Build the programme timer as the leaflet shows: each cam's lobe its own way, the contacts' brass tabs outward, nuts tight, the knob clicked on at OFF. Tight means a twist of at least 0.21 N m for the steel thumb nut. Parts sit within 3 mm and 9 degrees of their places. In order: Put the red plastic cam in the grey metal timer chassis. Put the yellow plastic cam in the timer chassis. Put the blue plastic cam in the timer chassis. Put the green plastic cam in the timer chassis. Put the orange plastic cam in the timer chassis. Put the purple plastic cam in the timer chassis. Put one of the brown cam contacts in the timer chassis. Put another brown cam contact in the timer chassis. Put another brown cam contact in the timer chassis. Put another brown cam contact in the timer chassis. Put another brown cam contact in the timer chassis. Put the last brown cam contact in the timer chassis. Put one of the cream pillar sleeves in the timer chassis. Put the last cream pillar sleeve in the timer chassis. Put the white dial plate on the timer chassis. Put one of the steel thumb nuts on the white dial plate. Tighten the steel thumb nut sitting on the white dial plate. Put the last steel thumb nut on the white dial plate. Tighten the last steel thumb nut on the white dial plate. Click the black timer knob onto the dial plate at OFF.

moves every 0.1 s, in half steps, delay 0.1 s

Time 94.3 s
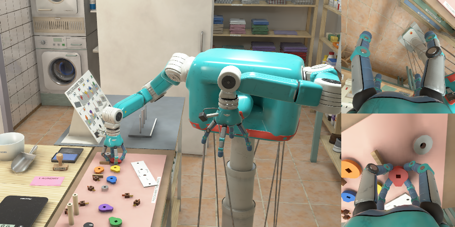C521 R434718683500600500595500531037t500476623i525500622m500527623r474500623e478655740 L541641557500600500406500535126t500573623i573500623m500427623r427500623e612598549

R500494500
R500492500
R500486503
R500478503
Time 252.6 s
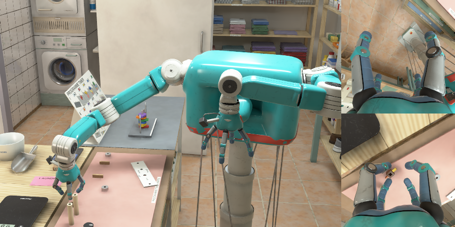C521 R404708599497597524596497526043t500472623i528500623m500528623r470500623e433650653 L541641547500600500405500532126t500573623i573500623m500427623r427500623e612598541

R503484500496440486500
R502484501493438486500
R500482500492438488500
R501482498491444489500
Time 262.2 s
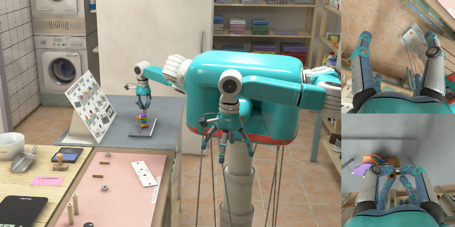C521 R463695796502599510576492565019t500482623i513500621m500514621r480500622e513646740 L541641547500600500405500532126t500573623i573500623m500427623r427500623e612598541

R500520500
R500520500
R500514500
R498506499
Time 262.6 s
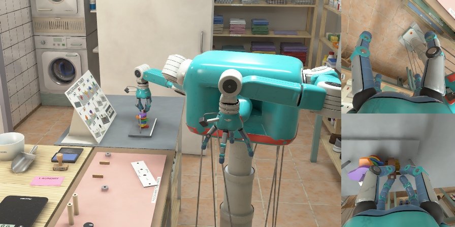C521 R463699796502599510576492564018t500482623i513500621m500514621r480500622e513647739 L541641547500600500405500532126t500573623i573500623m500427623r427500623e612598541

hold
hold
R500498500r504501499
Rt500501500r501500500
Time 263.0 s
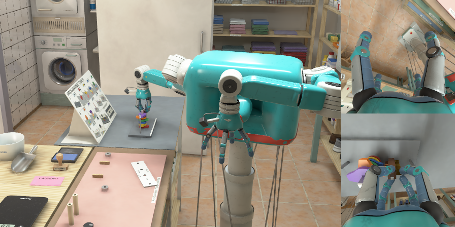C521 R463700796502599510576492565018t500482623i513500621m500514621r480500622e513647739 L541641547500600500405500532126t500573623i573500623m500427623r427500623e612598541

Rt500499500i501500500m500501500r499500500
Rt500498500i502500500m500502500r498500500
Rt500496500i504500500m500504500r497500500
Rt500495500i505500501m500505501r496500500
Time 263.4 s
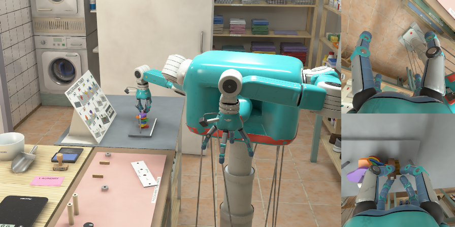C521 R463700796502599510576492565021t500480623i514500621m500515621r478500623e513647739 L541641547500600500405500532126t500573623i573500623m500427623r427500623e612598541

Rt500489500i513500502m500512502r489500500
Rt500492500i512500502m500512502r492500500
Ri511500501r496500500
Ri506500501m500506501
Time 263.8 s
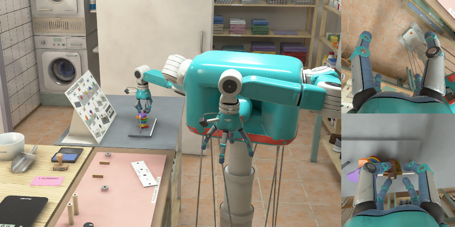C521 R463700796502599510576492565039t500471623i524500622m500524622r470500623e513647739 L541641547500600500405500532126t500573623i573500623m500427623r427500623e612598541

R500492500
R500466500e503494503
R500438494i501500500e508486507
R491432458m500501500
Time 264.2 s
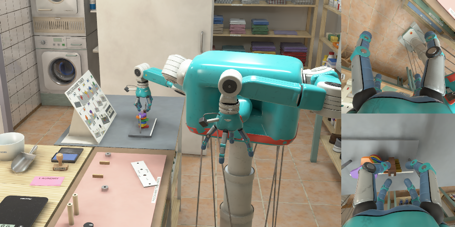C521 R463696796502599510576492565046t500470623i529500623m500529623r470500623e513647739 L541641547500600500405500532126t500573623i573500623m500427623r427500623e612598541

R482442419t500504500i496500500m500496500r503500500
R476468390497500500500i496500500m500496500r504500500e525526480
R470488375t500503499i495500499m500495499r505500499e515540473
R470498369497502500500t500501500i498500500m500498500r502500500e506546471
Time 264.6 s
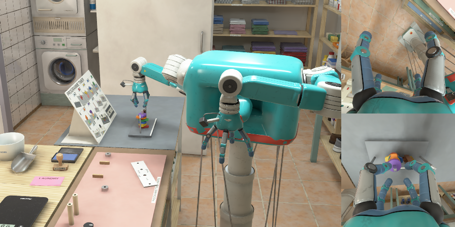C521 R458686777501599510576492565040t500473623i527500623m500527623r472500623e518648738 L541641547500600500405500532126t500573623i573500623m500427623r427500623e612598541

R470502369t500502499i497500499m500496499r503500499e496546471
R470502369496500502500t500504499i494500498m500494498r505500498e491536477
R468502368t500501500i499500500m500499500r501500500e489516491
R470502369496500499500t500502500i495500499m500496499r504500499e485502503
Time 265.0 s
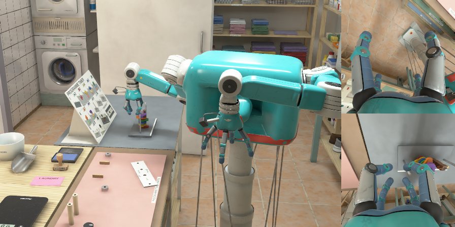C521 R452687749501600509576493564032t500476622i522500622m500522622r477500621e519657732 L541641547500600500405500532126t500573623i573500623m500427623r427500623e612598541

R471500370494502500500t500498502i504500502m500504502r497500502e474488515
R470500372t500498501e462484520
R471502370i504500501m500504501e445486518
R470500369494500500500e425484517
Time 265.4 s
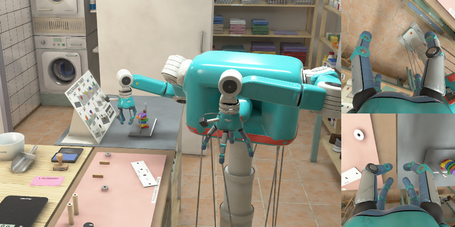C521 R445687720501600508577494564036t500475623i525500623m500524623r475500623e513656734 L541641547500600500405500532126t500573623i573500623m500427623r427500623e612598541

R470500372e408474519
R472500373e392472510
R472500373496502499500e379472497
R471500370494502500500e368472482
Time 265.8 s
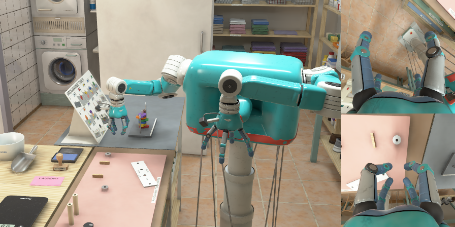C521 R439688692501600506576495564038t500474623i525500623m500525623r474500623e493651737 L541641547500600500405500532126t500573623i573500623m500427623r427500623e612598541

R472502373e364472465
R472500373497500500500e364470447
R472500373496500499500e366456432
R472500373e380472413
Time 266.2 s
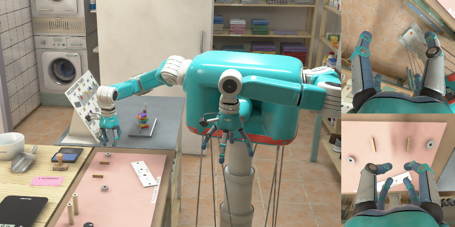C521 R432689663501600505577497564038t500474623i525500623m500525623r474500623e463644729 L541641547500600500405500532126t500573623i573500623m500427623r427500623e612598541

R469500373497502500500
R467500372496502502500
R470500372
R470498372496500502500
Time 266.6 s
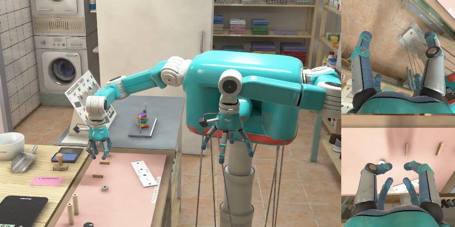C521 R425690635501600503577498563038t500474623i525500623m500525623r474500623e440642708 L541641547500600500405500532126t500573623i573500623m500427623r427500623e612598541

R470498372e451498379
R470498372
R469498371496500502500
R470498372
